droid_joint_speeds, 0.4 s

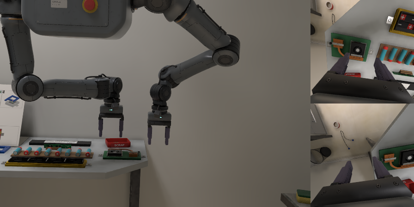R joints 42 51 -83 105 -64 -36 124, 321 -247 82, 0 0 -100, -17 99 0, 61. L joints 4 -1 -52 91 28 -95 34, 327 -42 99, 0 0 -100, -18 98 0, 74. Torso joints 653. Base. Camera -1198 -365 460, 99 9 -14, 10 -99 5

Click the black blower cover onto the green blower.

[0.00, 0.00, 0.00, 0.00, 0.00, 0.00, 0.00, 0.35, -0.01, 0.21, -0.01, 0.38, 0.02, -0.24, 0.00, 0.21, 0.000, 0.000, 0.000, 0.000]
